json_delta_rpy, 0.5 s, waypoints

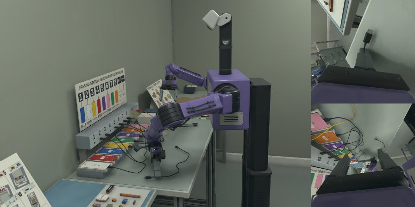R 362 -330 240, 12 56 -82, -98 21 0, 84. L 392 271 24, -12 67 -73, 12 -72 -68, 2. Base. Camera 262 1574 691, 9 -97 -24, -100 -8 -5

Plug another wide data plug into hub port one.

{"right": {"position": {"x": 0.0, "y": 0.8, "z": 0.6}}, "left": {"position": {"x": 0.9, "y": -1.8, "z": 15.8}, "rotation": {"roll": -0.1, "pitch": -0.2, "yaw": 0.1}, "grip": 0.15}, "base": {"forward": -0.1, "left": 0.0, "turn_left": 0.0}}
